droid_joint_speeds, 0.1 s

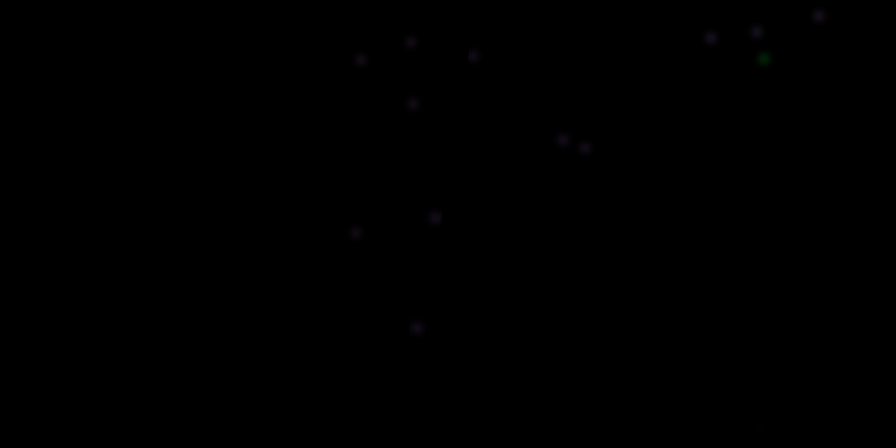R joints 19 38 -29 4 22 -39 48, 588 90 1257, 0 0 -100, 0 100 0, 80. L joints 96 30 -31 2 -47 -26 -33, 425 825 1231, -14 79 -60, 7 62 79, 64. Torso joints 846. Camera 1151 309 1792, -80 15 -58, 18 98 1

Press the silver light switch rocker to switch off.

[-0.01, 0.00, 0.01, -0.01, 0.00, 0.01, -0.03, 0.00, 0.05, 0.00, -0.05, 0.01, -0.02, -0.02, 0.01, 0.00, 0.000]
